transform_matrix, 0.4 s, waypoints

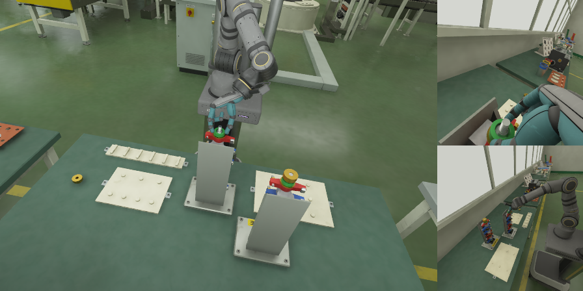R 545 45 306, 47 6 -88, 17 -98 3, 17, tips 13 18 104, 12 59 105, 5 37 55. Base. Camera 1080 92 721, -75 -6 -66, -17 98 10
matrix: 0.867 0.174 0.467 0.545 0.167 -0.984 0.056 0.045 0.469 0.030 -0.883 0.306; gripper: 0.017; thumb: 0.013 0.018 0.104; index: 0.012 0.059 0.105; middle: 0.005 0.037 0.055
base: 0.000 0.000 0.000

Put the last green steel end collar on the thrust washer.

matrix: 0.867 0.174 0.467 0.545 0.167 -0.984 0.055 0.045 0.469 0.030 -0.883 0.305; gripper: 0.016; index: 0.012 0.060 0.105; middle: 0.005 0.037 0.054
